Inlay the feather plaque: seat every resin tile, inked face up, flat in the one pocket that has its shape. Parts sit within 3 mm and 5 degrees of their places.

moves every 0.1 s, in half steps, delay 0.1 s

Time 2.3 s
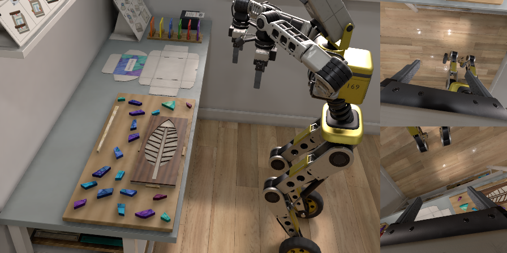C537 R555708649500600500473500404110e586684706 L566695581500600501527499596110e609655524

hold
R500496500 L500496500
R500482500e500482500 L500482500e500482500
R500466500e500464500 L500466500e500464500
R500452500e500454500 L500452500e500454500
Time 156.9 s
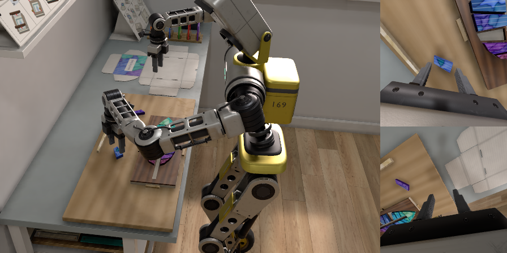C537 R470736667500600500535500594045e539677691 L438762562501600500568499426057e476705500

L500510500
hold
L500502500
hold
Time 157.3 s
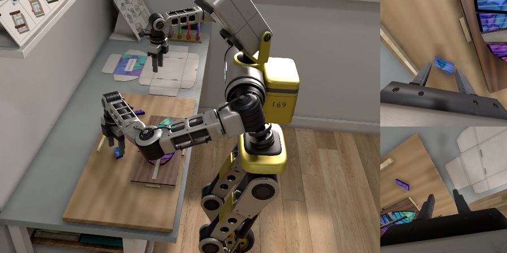C537 R470736667500600500535500594045e539677691 L438764562500600500568500426057e476705501

hold
L500508500
L500516500
L500518500
L498514499
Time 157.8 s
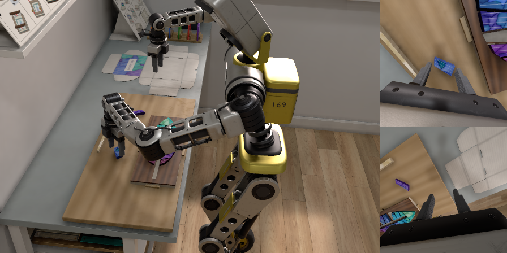C537 R470736667500600500535500594045e539677691 L438766562500600500568500426057e477707501

L498510499
L500506500
hold
hold
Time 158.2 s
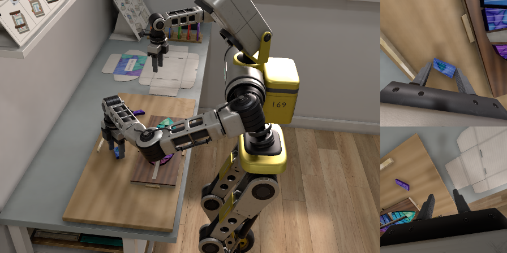C537 R470736667500600500535500594045e539677691 L438768562500600500567500426057e477707501

L500500500500500500491
hold
hold
hold
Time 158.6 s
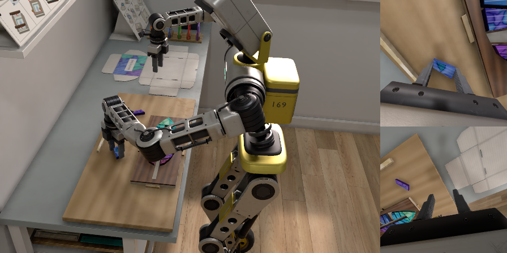C537 R470736667500600500535500594045e539677691 L438768562500600500568500426051e477707501

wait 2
L500484500
L502468501502504501500
L507460504502516501500
L516462508500532500500
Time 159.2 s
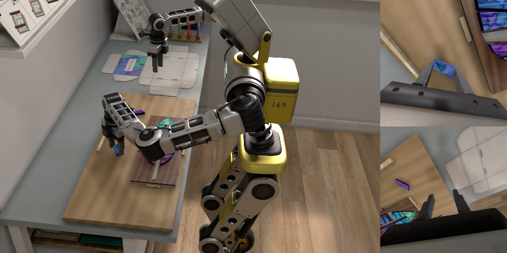C537 R471736667500600500535500594045e539677691 L438763562500600500564501423051e476705500

L525470516498554499500
L534478521498574499500
L544486528500590500500
L549490528500600500500
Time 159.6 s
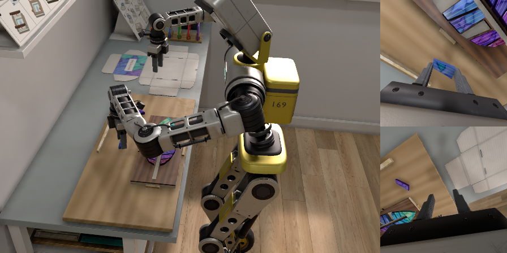C537 R470736667500600500535500594045e539677691 L445758566500600500518500402051e475702500

L550496529499604497500
L550500529499606497500
L550500529501604498500
L550498529500604500500
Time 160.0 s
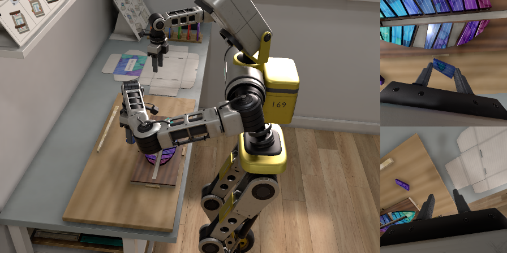C537 R470736667500600500535500594045e539677691 L456757572500600500444500417051e474700502

L550500529500604500500
L550502529501604498500
L547504527501598498500
L541506525500590500500
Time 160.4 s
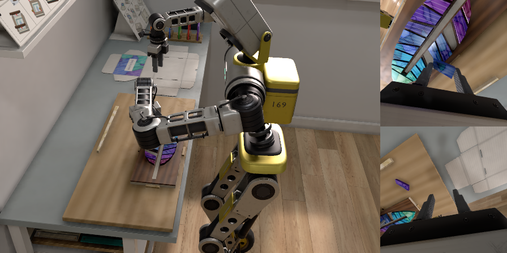C537 R470736667500600500535500594045e539677691 L467758579500600500402500479051e474699506

L534508521500574500500
L525510516500556500500
L518510509500536500500
L510510506500520500500
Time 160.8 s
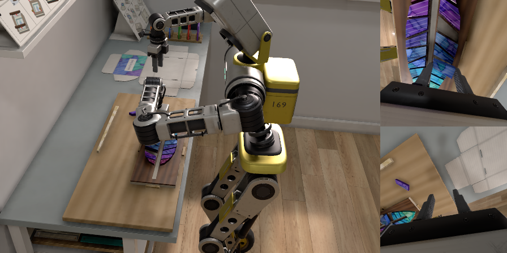C537 R470736667500600500535500594045e539677691 L473760582499600500402499522051e474698510

L503510502500508500500
L500508500
hold
L500502500
